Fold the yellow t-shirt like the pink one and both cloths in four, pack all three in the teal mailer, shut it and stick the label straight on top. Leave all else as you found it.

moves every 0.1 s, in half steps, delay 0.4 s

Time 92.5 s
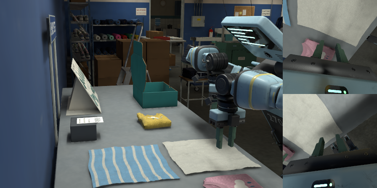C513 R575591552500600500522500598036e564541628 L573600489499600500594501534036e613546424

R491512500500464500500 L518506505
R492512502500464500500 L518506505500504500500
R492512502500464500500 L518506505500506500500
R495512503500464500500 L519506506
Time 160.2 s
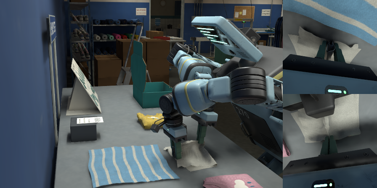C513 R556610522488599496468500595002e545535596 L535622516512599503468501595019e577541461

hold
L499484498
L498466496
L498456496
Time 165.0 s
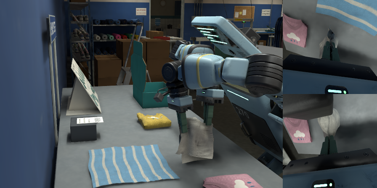C513 R560588508494598480467517593002e547532594 L539591501516598489471516594003e586531456

R492526537489500496500 L492528533489502496500
R490526538491500495500 L491526536491500495500
R491526540492498497500 L492526537492500497500e471502545
R491522540490498498500 L493524539490502498500
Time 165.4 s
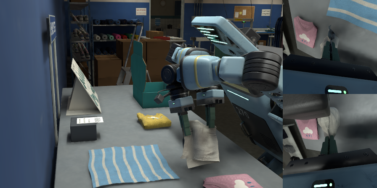C513 R561590506500593464466534588002e542536600 L541593497521593471475534591003e584530460

R493522539489498496500 L493522539490502498500
R492524537491500495500 L493524539489502496500
R492526537491500495500 L492526537489502496500
R492526537489498496500e491522554 L492526537490502498500
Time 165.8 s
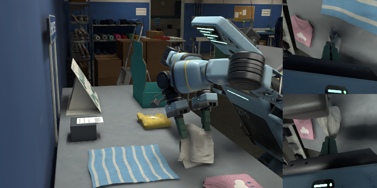C513 R559595514502590457466541585002e537540612 L539599505524590464476541588003e576531469

R492526537489498496500 L492526537490500498500
R491526536489498496500 L493526535489500496500
R492528533489498496500 L492528533489502496500
R492530533489498496500 L492530533489502496500
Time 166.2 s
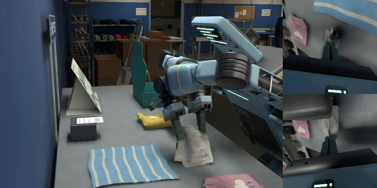C513 R557601522505587451467548581002e533545624 L538604513525587457479549585003e570533480

R493530535492500497500 L492530533489502496500
R493528530492500497500 L493528530490502498500
R494524525492498497500 L495526527490502498500
R496522520492498497500 L496520520
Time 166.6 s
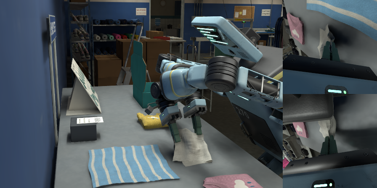C513 R555607530508582443467556576002e532552636 L536610521527582450481556581003e565538491

R496516515495500498500e504512522 L496514515495500498500
R498508510497500499500 L497508508
R499502503
hold
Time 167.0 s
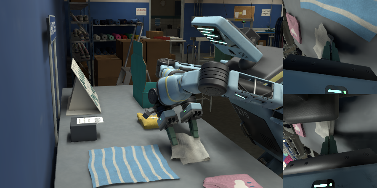C513 R554613537511578438468561572002e532559646 L534616528528578443483562577003e561544502

hold
L500500500
R500500500500500500524 L500500500500500500523
hold
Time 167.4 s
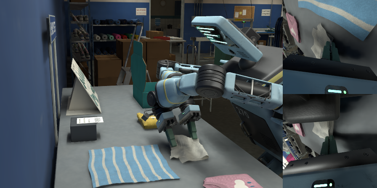C513 R553615539511576436468564570002e533561649 L534618530529576442483564575003e561547506

hold
hold
hold
hold
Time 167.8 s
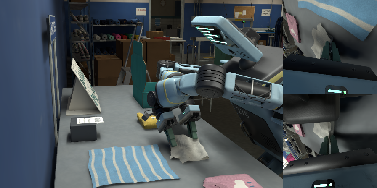C513 R553615539511576436468564570014e533561649 L534618530529576442483564575013e561547505

R500498500 L501500502
R499494507 L499496507
R496490515503502501500 L498490514503500501500
R493484521505502502500 L495482522505500502500
R494478525505500502500 L493478526506500504500
R494472528510500502500 L494474528510498502500
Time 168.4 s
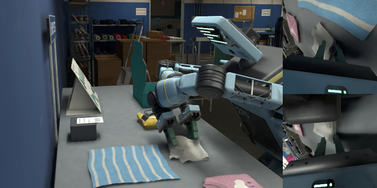C513 R553615539511576436468564570026e533561649 L534618530529576442483564575026e561547506

R494466528515502504500 L494468529513498505500
R494464525520502508500 L494466528519498506500
R495462522522502509500 L494464525523498506500
R495462513524504508500e508440476 L497462517523496506500
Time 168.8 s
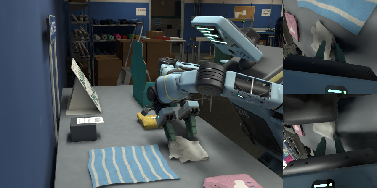C513 R552611544510579439468561573026e534558653 L533614535528579445482561578026e561545507

R496460506523504506500 L497460512524496508500
R500458500523502506500 L500458504523498506500
R501458497521502507500 L499458498521498506500
R501462493519502506500 L500462496518498505500e517474463
